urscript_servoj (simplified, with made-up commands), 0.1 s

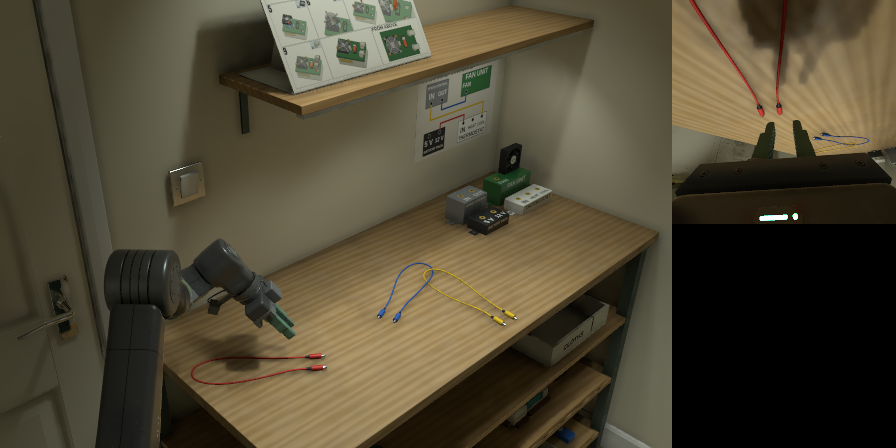R joints -20 55 60 -41 65 -81, 751 54 81, 29 -53 -80, 88 48 0, 25. Torso joints 413. Base. Camera -389 -496 1021, 82 32 -48, 36 -93 0
servoj([-0.3418, 0.9590, 1.0486, -0.7113, 1.1324, -1.4159])
rq_move(198)
set_torso([0.413])
set_base([0.000, 0.000, 0.0000])

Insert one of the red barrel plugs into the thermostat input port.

servoj([-0.3330, 0.9719, 1.0472, -0.7200, 1.1157, -1.4136])
